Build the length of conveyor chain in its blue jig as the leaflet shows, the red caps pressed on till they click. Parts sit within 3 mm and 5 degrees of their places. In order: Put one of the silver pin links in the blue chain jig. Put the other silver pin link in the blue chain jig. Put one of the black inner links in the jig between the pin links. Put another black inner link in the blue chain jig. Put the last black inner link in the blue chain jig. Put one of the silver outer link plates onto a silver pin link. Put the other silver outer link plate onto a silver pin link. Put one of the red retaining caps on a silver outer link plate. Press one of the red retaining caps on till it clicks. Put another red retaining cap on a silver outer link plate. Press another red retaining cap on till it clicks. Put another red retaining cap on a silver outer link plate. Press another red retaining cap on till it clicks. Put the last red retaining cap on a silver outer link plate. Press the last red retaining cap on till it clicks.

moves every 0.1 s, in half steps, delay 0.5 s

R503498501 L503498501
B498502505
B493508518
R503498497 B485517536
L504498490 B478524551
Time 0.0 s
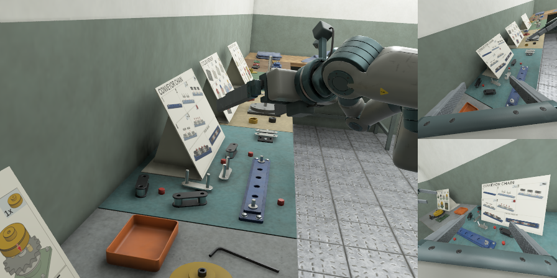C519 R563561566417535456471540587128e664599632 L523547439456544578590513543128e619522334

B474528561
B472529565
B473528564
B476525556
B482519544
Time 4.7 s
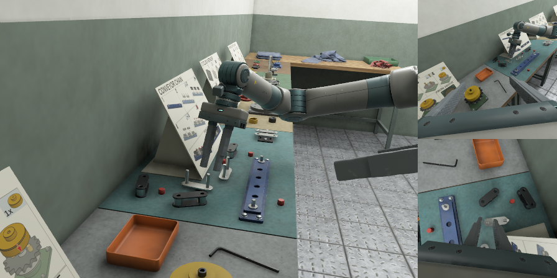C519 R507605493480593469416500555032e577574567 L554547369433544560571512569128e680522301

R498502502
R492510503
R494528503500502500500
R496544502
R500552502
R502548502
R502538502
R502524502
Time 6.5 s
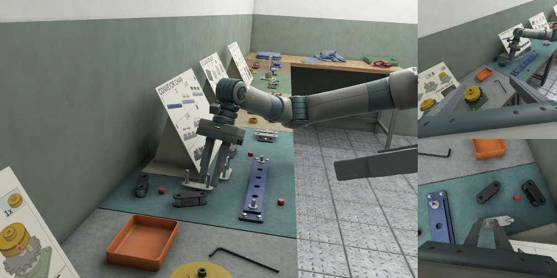C519 R505617493480593470417500555027e580580567 L554547369433544560571512569128e680522301

R502468502e493492495
R502440502500500502500
R504420502500504502500
R513416507500516502500
R523430512500532500500
R538454519500542500500
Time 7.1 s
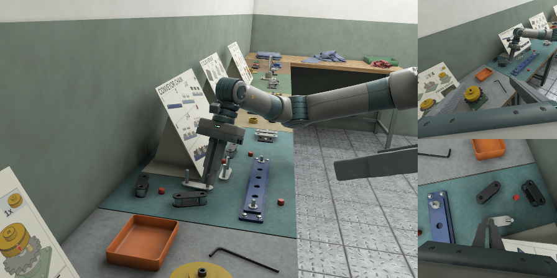C519 R505616493480593470417501555009e579580567 L554547369433544560571512569128e680522301

R546474524500546500500
R553488525500546500500
R553494527500548500500e521504530
R553498525500548500500e517490533
R551498526500548500500e516474539
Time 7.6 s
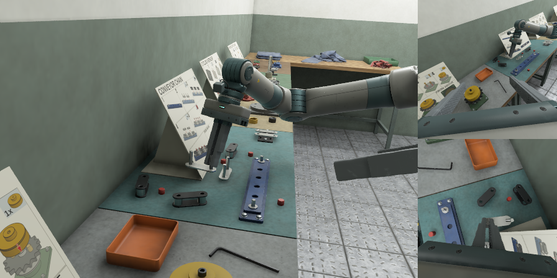C519 R508602494477593472424500564009e577574568 L554547369433544560571512569128e680522301

R551498526500546500500e511468535
R549496526498546500500e509460531
R548498524498546498500e506464526
R548498524500548498500e504458526
R548498524500548498500e502452524
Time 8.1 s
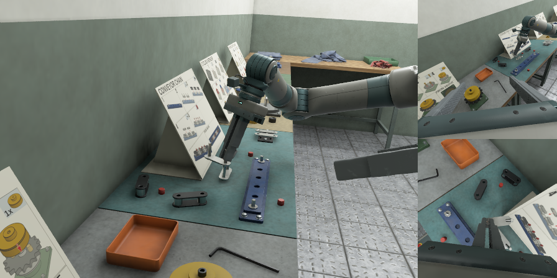C519 R519600499467593484454499589009e582574575 L554547369433544560571512569128e679522301

R549498526500548500500e500438522
R551498526500548500500e500432522
R551500526500548500500e497430516
R551506528500548500500e499440514
R549514526500546500500e499456508
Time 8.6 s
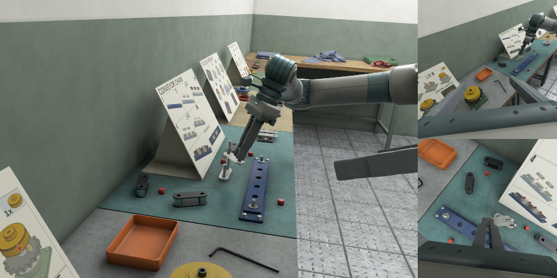C519 R529600504464593495487500599009e584565582 L554547369433544560571512569128e679522301

R542524520500544498500e494466499
R534534515500540498500e491472495
R521536510500534500500e489480489
R513534507500526500500e491488491
R506530503500516500500
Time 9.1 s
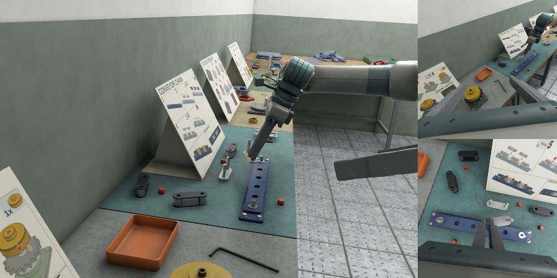C519 R538601509464593506518500598009e584554585 L554547369433544560571512569128e679522301

R504526504
hold
R502506502
hold
hold
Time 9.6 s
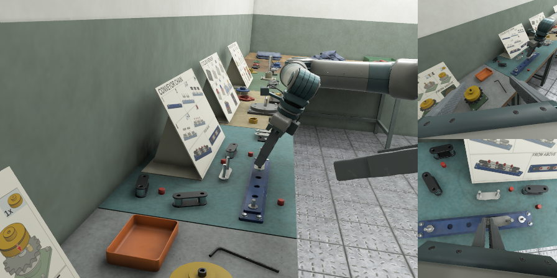C519 R543608511467593515543500590009e582549584 L554547369433544560571512569128e679522301

hold
hold
hold
hold
R502500502
R502504502
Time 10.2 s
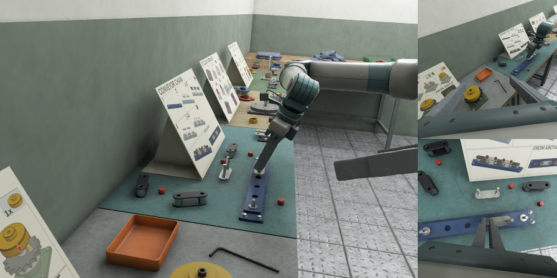C519 R543611512468593516545500589009e582550584 L554547369433544560571512569128e679521301

R502508502502498500500
R502510502
R502512502
R502512502500500500500
R502508502
R502506502
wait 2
R502500502500500500540
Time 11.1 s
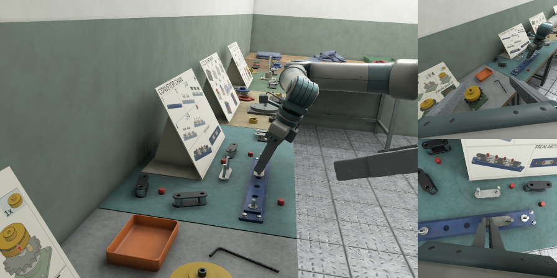C519 R543613512468593516544500590009e582552584 L554547369433544560571512569128e679521301

R502500502500500500540
R502500502500500500540
R502498502500500500540
R502498502500500500540
R502498502500500500540
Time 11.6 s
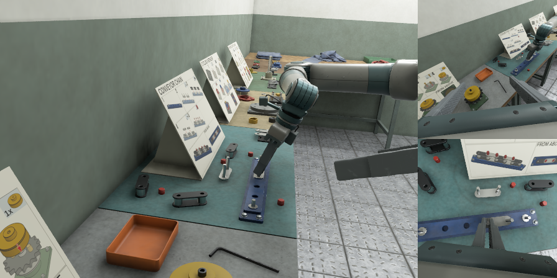C519 R543614512467593516544500590009e582552584 L554547369433544560571512569128e679521301

R502498502500500500540
R502498502500500500540
R502498502500500500519
hold
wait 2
R502498504
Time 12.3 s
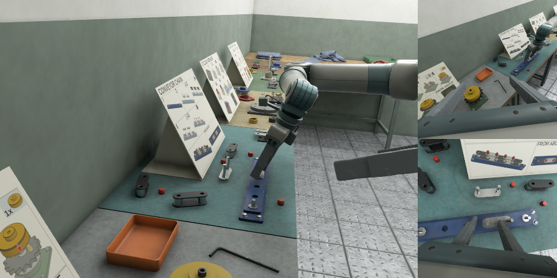C519 R543615512468593516544500590089e583552584 L554547369433544560571512569128e679521301

R502490504
R502476504
R502452504
R498434504
R477426510500492500500
R449430519500484500500
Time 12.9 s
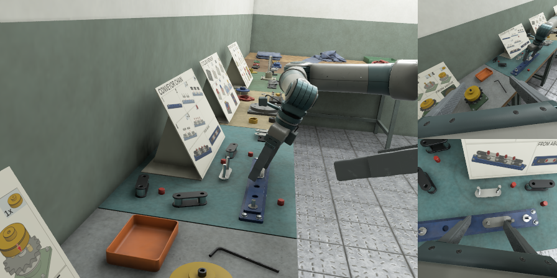C519 R543615511468593516544500590095e582552584 L554547369433544560571512569128e679521301

R422452529500478498500e514466521
R407476537498476498500e514476517
R407496537498478498500
R417510534500480500500
R440522524500484500500
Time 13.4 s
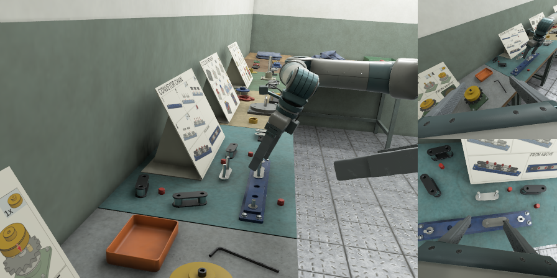C519 R542605512468593516543500590095e582547584 L554547370433544560571512569128e679521301

R461534516500486502500
R483534508
R494526505
R500514502
hold
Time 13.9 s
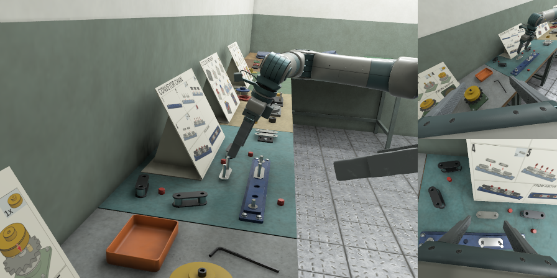C519 R524600519468594510528500596095e585542587 L554547370433544560571512569128e679522301

hold
hold
R500506502500498500500
R500514502
R500528502
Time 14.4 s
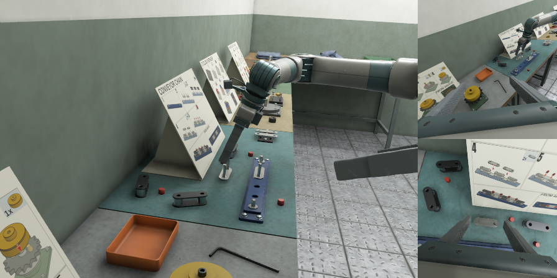C519 R519606521467594508523500597095e585546588 L554547370433544560571512569128e679522301

R502540502
R502544500
R502542500
R502530500
R502520502
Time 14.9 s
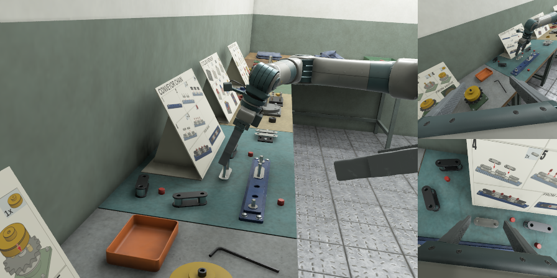C519 R518609521466594508522500598095e585547588 L554547369433544560571512569128e679522301

R502510502
R502504502
hold
hold
hold
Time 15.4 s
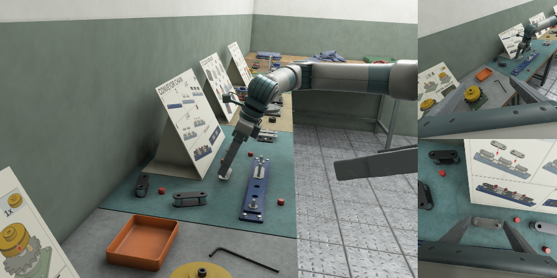C519 R518617520467594508522500598095e586552588 L554547369433544560571512569128e679522301

R502498502500500500470
hold
hold
hold
R502492502
R502480502
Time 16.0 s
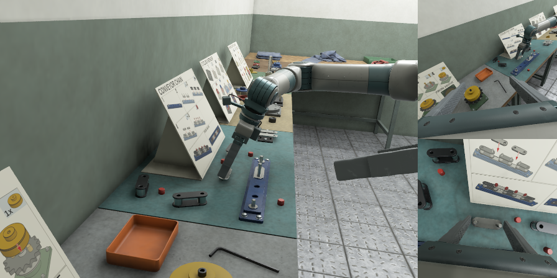C519 R518617520466594508522500598095e586553588 L554547369433544560571512569128e679522301

R505462493500500500490
R512442483
R528440457e480462482
R548454429500498500500
R562474406
R569490393
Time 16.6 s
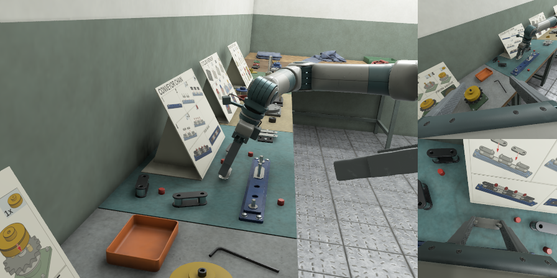C519 R518616521467594508522500598072e585551588 L554547370433544560571512569128e679522301

R567494396500498500500
R562498404
R553502421
R541512442
R527520463
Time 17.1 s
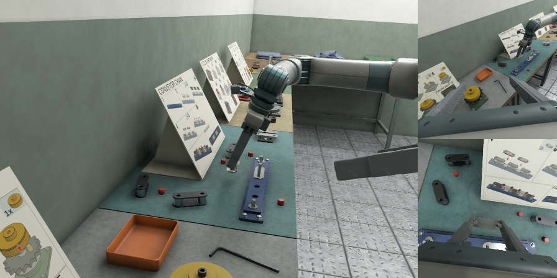C519 R526607508466594508521499598072e579547580 L554547369433544560571512569128e679522301

R514524483
R507518493
hold
R502502502
R502498502500498500500
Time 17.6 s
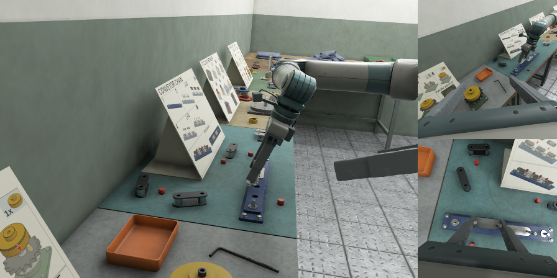C519 R537608490466594508520499598072e572549568 L554547369433544560571512569128e679522301

R502498502
hold
hold
hold
hold
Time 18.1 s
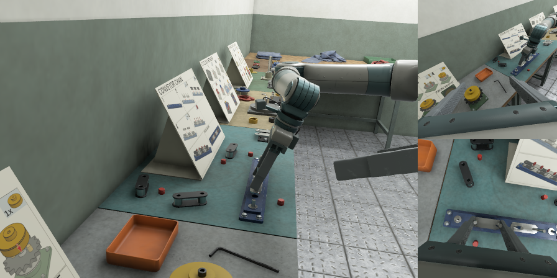C519 R538611488467594507520499598072e571551567 L554547370433544560571512569128e679522301

hold
R502502502
R502506502498502500500
R502512502
R502514502
R502512502
R502510502
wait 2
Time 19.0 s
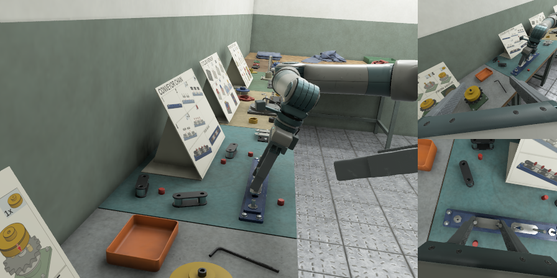C519 R538612488467594507520499598072e572551568 L554547369433544560571512569128e679522301

hold
R502498500500500500540
R502498500500500500540
R502498502500500500523
R502498502
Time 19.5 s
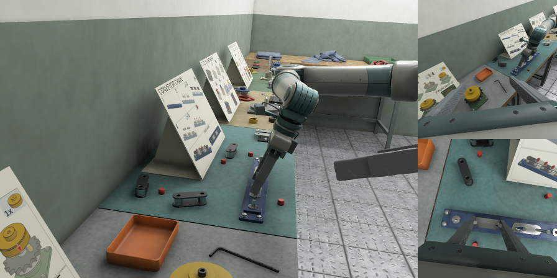C519 R538615488467594507520500598072e572553568 L554547369433544560571512569128e679522301

hold
R502486502
R502470502
R502442502e496458500
R496422500
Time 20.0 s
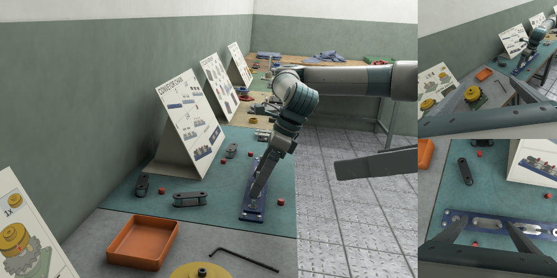C519 R538615488467594507520500598113e572553568 L554547369433544560571512569128e679522301

R466414501500496502500
R432424500500494502500
R398448501500492502500
R378474501500492502500
R368490502500490504500
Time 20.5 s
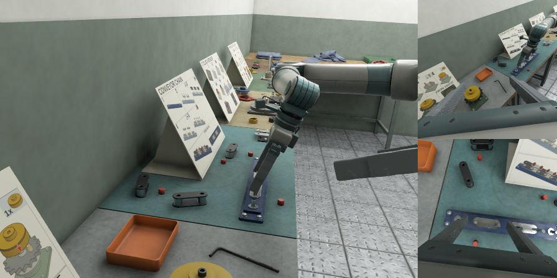C519 R538609488467594507520500598113e572551568 L554547369433544560571512569128e679522301

R364496502500490504500
R364498502501488506500
R364498502499488506500
R362498503499488506500
R362498503499490506500
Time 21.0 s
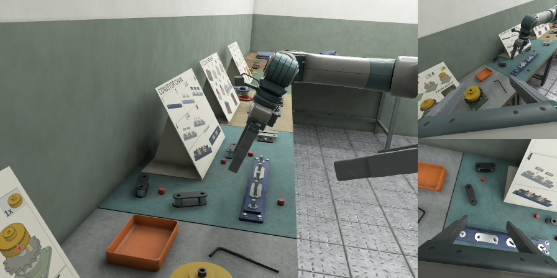C519 R520597488466594506516500599113e570542565 L554547369433544560571512570128e679521301

R364500502501490506500
R366500502501490506500
R378508501501490506500
R392518502500492504500
R422534503500494504500
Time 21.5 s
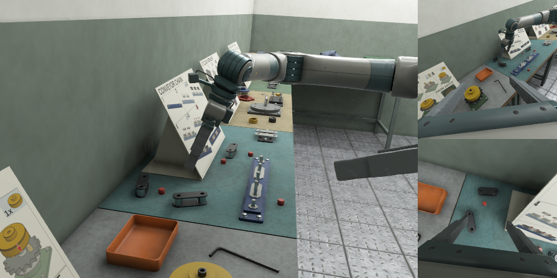C519 R491597488464593503507500600113e566541556 L554547369433544560571512569128e680521301

R450544503500496504500
R476544502
R490534501500498504500
R498518502
R502508502
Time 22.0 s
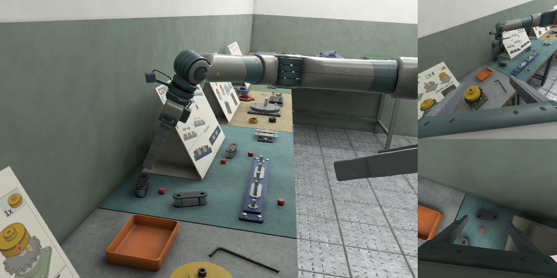C519 R464599489463593500501500600113e561541538 L554547369433544560571512570128e680521301

hold
hold
hold
R502506502
R504518502
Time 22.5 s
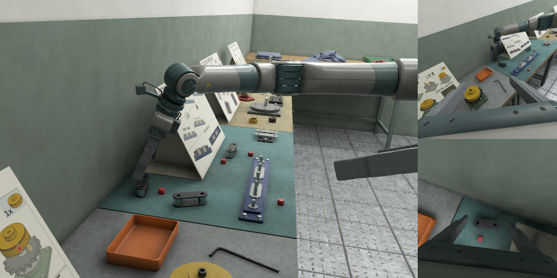C519 R459606489461592500499500600113e560545532 L554547370433544560571512569128e680521301

R504536500500498500500
R504550500
R502556500
R502554502
R502540502
R504526502
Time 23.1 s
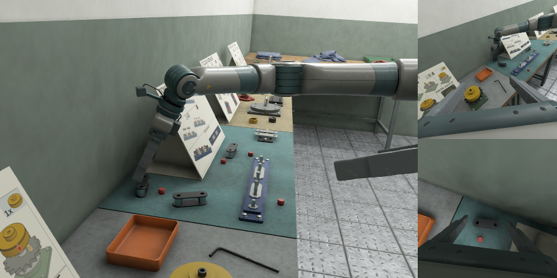C519 R460608489461592500499500600113e560547532 L554547369433544560571512569128e680521301

R504512502
hold
hold
hold
R502498502500500500472
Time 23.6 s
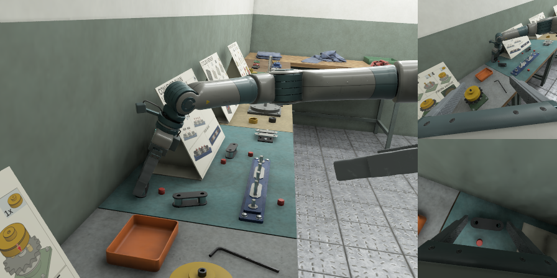C519 R459619489461592499498500600113e560553531 L554547369433544560571512569128e680521301

hold
hold
hold
R502490500
R502478500
R502458500500500502490
